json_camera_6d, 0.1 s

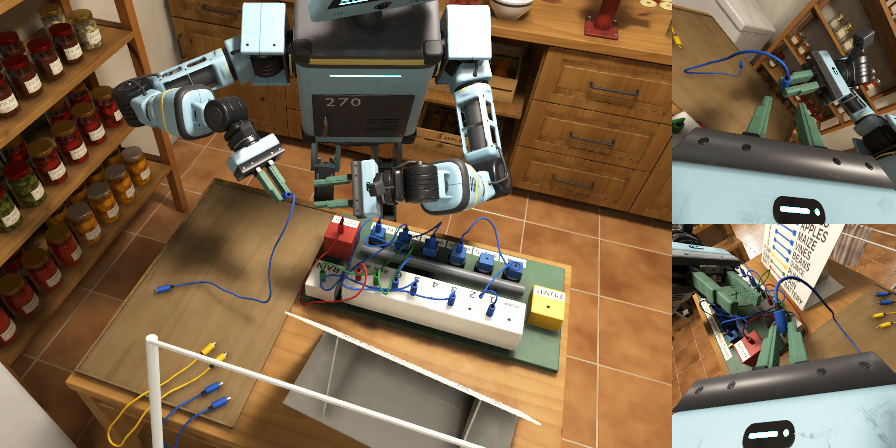R -114 -62 1141, 57 82 -4, -74 49 -47, 13. L -33 -62 1125, -97 8 23, -4 -99 16, 34. Base. Camera 1023, 1 -68 -73
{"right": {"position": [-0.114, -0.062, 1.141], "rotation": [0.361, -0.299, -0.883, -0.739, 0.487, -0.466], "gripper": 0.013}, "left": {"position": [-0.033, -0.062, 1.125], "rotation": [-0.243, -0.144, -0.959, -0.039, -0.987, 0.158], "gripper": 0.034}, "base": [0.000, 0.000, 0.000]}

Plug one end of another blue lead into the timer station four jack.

{"right": {"position": [-0.114, -0.061, 1.141], "rotation": [0.361, -0.299, -0.883, -0.739, 0.487, -0.467], "gripper": 0.000}, "left": {"position": [-0.044, -0.062, 1.125], "rotation": [-0.229, -0.133, -0.964, -0.027, -0.989, 0.143], "gripper": 0.034}, "base": [0.000, 0.000, 0.000]}
